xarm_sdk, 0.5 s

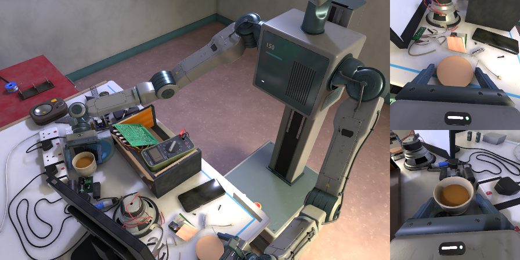R 819 -368 25, 40 77 -50, 89 -46 0, 101. L 683 192 15, 14 -81 -57, -98 -17 0, 100. Camera 960 447 928, -46 -53 -72, -75 66 -1
right.set_servo_cartesian([818.5, -367.7, 25.1, 179.9, -60.0, 62.5])
right.set_gripper_position(784)
left.set_servo_cartesian([683.1, 192.1, 15.1, -180.0, -55.3, -80.0])
left.set_gripper_position(774)

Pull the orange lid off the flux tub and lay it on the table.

right.set_servo_cartesian([818.6, -367.8, 46.3, 179.7, -60.1, 62.6])
left.set_servo_cartesian([682.8, 190.8, 34.1, -180.0, -55.2, -79.9])
left.set_gripper_position(778)
